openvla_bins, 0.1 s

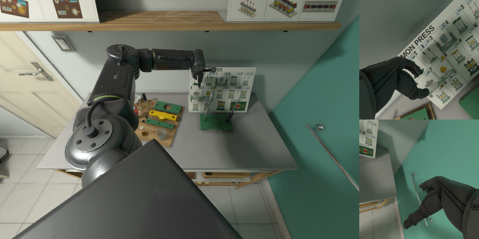R 500 104 240, 0 61 79, 74 -53 41, 81, tips 13 -10 103, 18 89 104, 3 90 105, -11 90 102, -24 88 86. L 120 -216 712, 9 63 77, -17 77 -62, 38, tips 13 -14 104, 20 -64 105, 5 -65 105, -8 -34 55, -18 -33 49. Base. Head 48 52. Camera 660, 0 -61 -79

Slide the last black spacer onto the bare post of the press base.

128 128 128 128 128 128 255 128 128 128 128 128 128 128 128 128 128 128 128 128 128 128 110 123 134 129 120 127 121 128 128 128 128 128 128 128 128 128 128 128 128 128 128 128 128 128 128 128 128
